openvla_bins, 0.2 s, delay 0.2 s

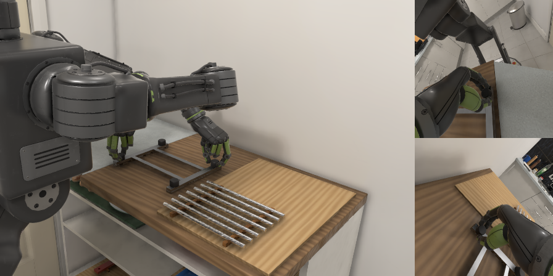R 21 67 1165, -4 93 37, 91 19 -38, 22, tips 15 29 124, 24 66 126, 6 65 124, -10 43 56, -22 41 51. L -263 48 1182, -4 93 36, 34 -33 88, 21, tips 16 -28 124, 24 -63 126, 6 -65 126, -11 -43 56, -22 -42 51. Base. Camera 524, 4 -93 -37

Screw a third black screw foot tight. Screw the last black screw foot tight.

129 127 127 131 60 101 91 128 128 128 128 128 128 128 129 128 128 127 131 128 127 131 128 127 127 131 61 102 90 127 127 128 128 127 128 128 127 128 128 129 131 128 129 131 128 128 128
